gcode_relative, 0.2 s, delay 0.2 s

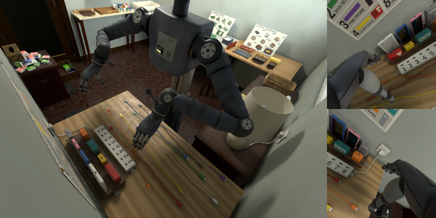R 433 -224 252, -2 1 -100, 100 -3 -2, 96, tips 15 -12 123, 21 106 124, 4 106 125, -13 107 122, -28 104 102. L 430 209 248, 0 0 -100, -100 0 0, 96, tips 15 12 123, 21 -106 124, 4 -106 125, -13 -107 122, -28 -104 102. Base. Camera 708 497 856, -56 -42 -72, -69 71 12

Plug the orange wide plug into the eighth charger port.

T1 G91 G1 X-0.4 Y4.4 Z-0.6 A0.0 B-0.2 C0.5 S96.0
